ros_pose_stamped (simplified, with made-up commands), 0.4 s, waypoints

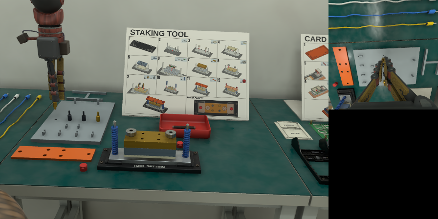R 720 190 892, 1 1 -100, 97 22 1, 3. Camera -103 -321 1246, 90 20 -39, 23 -97 4
pose: {position: {x: 0.7201, y: 0.1900, z: 0.8924}, orientation: {x: 0.623, y: 0.782, z: 0.004, w: 0.001}}
gripper: {position: 0.0033}

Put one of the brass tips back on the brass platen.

pose: {position: {x: 0.6750, y: 0.0542, z: 0.9490}, orientation: {x: 0.623, y: 0.782, z: 0.004, w: 0.000}}
gripper: {position: 0.0003}
